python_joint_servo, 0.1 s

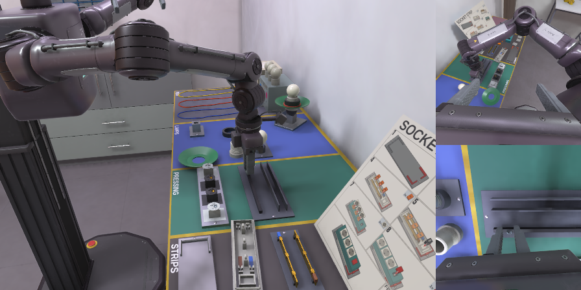R joints 99 31 -117 76 -70 13 -47, 567 -213 850, 0 0 -100, 5 -100 0, 21. L joints 109 43 -47 127 -72 29 -57, 318 -27 1272, 17 -75 -64, -97 -22 0, 110. Torso joints 688. Base. Camera 397 -962 1347, 10 87 -48, 99 -14 -5
right.servo_j([1.737, 0.539, -2.046, 1.335, -1.222, 0.222, -0.818])
right.gripper.move(0.021)
left.servo_j([1.905, 0.747, -0.818, 2.217, -1.262, 0.498, -0.990])
left.gripper.move(0.110)
torso.move(0.688)
base.move(0.000, 0.000, 0.000)

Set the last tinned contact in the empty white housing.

right.servo_j([1.735, 0.540, -2.047, 1.334, -1.220, 0.221, -0.819])
right.gripper.move(0.008)
left.servo_j([1.904, 0.747, -0.819, 2.217, -1.262, 0.497, -0.991])
